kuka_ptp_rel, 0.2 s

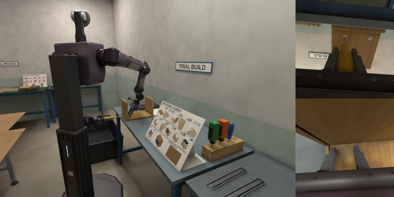R joints 75 26 -127 65 -44 38 1, 429 -149 43, -38 39 -84, 71 70 0, 36. L joints 11 23 -106 63 66 20 48, 304 -22 41, 70 -71 -2, 71 70 0, 27. Torso joints 879. Base. Camera -808 -802 556, 91 34 -24, 35 -94 0

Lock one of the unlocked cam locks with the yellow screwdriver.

R: PTP_REL {A1 0.01, A2 0.04, A3 0.01, A4 0.08, A5 0.01, A6 -0.05, A7 0.01}
L: PTP_REL {A1 -0.05, A2 -0.05, A3 0.08, A4 -0.20, A5 0.01, A6 0.11, A7 0.11}
L: GRIP(0.0)
